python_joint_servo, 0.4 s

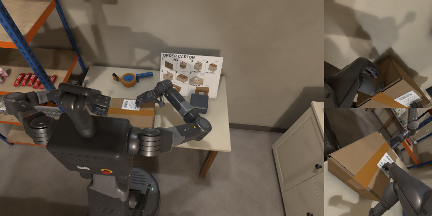R joints 45 45 -51 105 -98 75 126, 413 -153 938, 15 -7 -99, -12 99 -9, 96, tips 15 -36 106, 21 130 107, 4 130 108, -13 131 104, -31 125 83. L joints 64 58 -92 104 -76 47 -60, 387 129 908, -4 -96 -28, 1 -28 96, 20, tips 15 -29 124, 20 -65 125, 4 -65 125, -12 -65 121, -28 -67 109. Torso joints 374. Base. Camera -364 -320 2047, 57 7 -82, 12 -99 0
right.servo_j([0.792, 0.792, -0.885, 1.834, -1.704, 1.307, 2.191])
right.gripper.move(0.096)
right.move_thumb(0.015, -0.036, 0.106)
right.move_index(0.021, 0.130, 0.107)
right.move_middle(0.004, 0.130, 0.108)
right.move_ring(-0.013, 0.131, 0.104)
right.move_little(-0.031, 0.125, 0.083)
left.servo_j([1.121, 1.012, -1.606, 1.814, -1.321, 0.827, -1.050])
left.gripper.move(0.020)
left.move_thumb(0.015, -0.029, 0.124)
left.move_index(0.020, -0.065, 0.125)
left.move_middle(0.004, -0.065, 0.125)
left.move_ring(-0.012, -0.065, 0.121)
left.move_little(-0.028, -0.067, 0.109)
torso.move(0.374)
base.move(0.000, 0.000, 0.000)

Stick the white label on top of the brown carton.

right.servo_j([0.850, 0.862, -0.836, 1.898, -1.607, 1.403, 2.224])
right.move_thumb(0.016, -0.036, 0.106)
right.move_middle(0.004, 0.129, 0.109)
left.servo_j([1.139, 1.132, -1.574, 1.892, -1.276, 0.881, -1.089])
left.gripper.move(0.021)
left.move_thumb(0.016, -0.029, 0.124)
left.move_middle(0.004, -0.064, 0.125)
left.move_ring(-0.012, -0.064, 0.121)
